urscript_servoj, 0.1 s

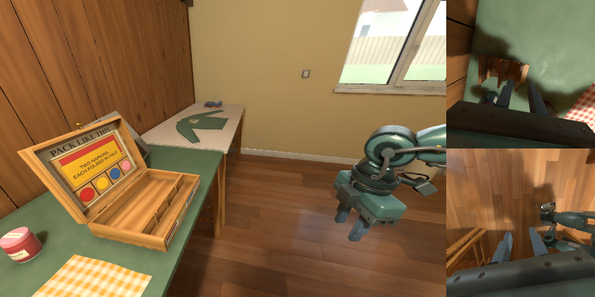R joints -23 126 20 124 -64 67 -48, 358 -301 173, -1 1 -100, -100 0 1, 36. L joints 99 120 -95 65 -95 91 -59, 76 762 97, 0 -1 -100, -9 -100 1, 30. Torso joints 351. Base. Camera 121 -4 508, 88 -3 -46, -4 -100 0
servoj([-0.4042, 2.2007, 0.3515, 2.1577, -1.1203, 1.1702, -0.8377]) # right
rq_move(172) # right
servoj([1.7319, 2.0857, -1.6592, 1.1382, -1.6643, 1.5913, -1.0368]) # left
rq_move(184) # left
set_torso([0.351])
set_base([0.000, 0.000, 0.0000])

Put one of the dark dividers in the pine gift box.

servoj([1.7539, 2.0796, -1.7416, 1.1096, -1.6452, 1.5280, -1.0526]) # left
set_base([0.000, 0.000, 0.0001])
